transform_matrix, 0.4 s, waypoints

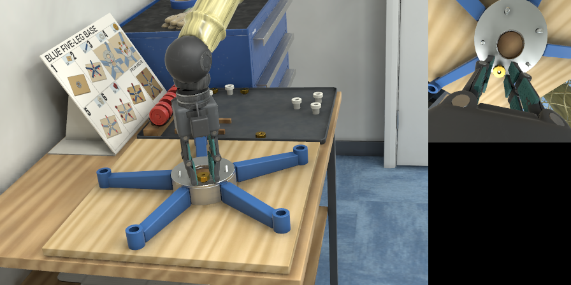R 730 -21 92, 0 -1 -100, -94 -35 1, 31. Base. Camera 481 1058 657, 18 -89 -42, -98 -15 -10
matrix: 0.351 -0.936 -0.004 0.730 -0.936 -0.351 -0.006 -0.021 0.004 0.006 -1.000 0.092; gripper: 0.031
base: 0.000 0.000 0.000

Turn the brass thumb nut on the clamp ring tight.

matrix: 0.940 -0.341 -0.002 0.729 -0.341 -0.940 0.002 -0.020 -0.002 -0.001 -1.000 0.092
